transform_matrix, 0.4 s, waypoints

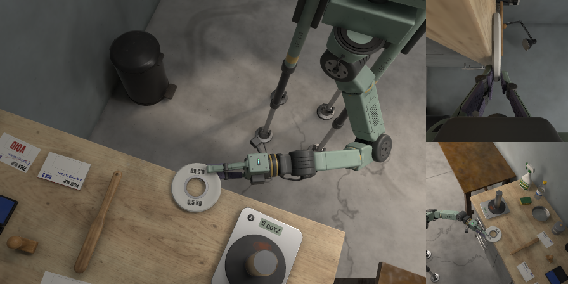R 640 -245 918, 42 -91 0, 0 0 100, 15. Camera 898 -144 1883, -33 -13 -94, -34 94 -1
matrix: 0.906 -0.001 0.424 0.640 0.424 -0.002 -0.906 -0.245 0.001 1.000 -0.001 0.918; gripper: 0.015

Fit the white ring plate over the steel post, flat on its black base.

matrix: 0.905 -0.001 0.425 0.640 0.425 -0.001 -0.905 -0.244 0.001 1.000 -0.001 0.944; gripper: 0.000
